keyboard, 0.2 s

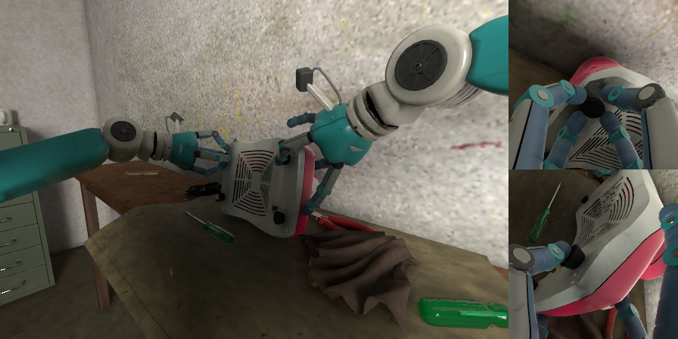R 73 74 399, -47 54 70, 88 20 43, 55, tips 0 -35 123, 75 0 122, 0 34 123, -78 0 121. L -71 91 577, 84 22 49, 22 -97 6, 23, tips 0 18 122, 18 0 122, 0 -18 122, -18 0 122. Head 44 12. Camera 234, 0 21 98, 100 0 0

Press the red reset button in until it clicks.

R> x15 L> x1 thumb 0 -5 -1 index -5 0 -1 middle 0 5 -1
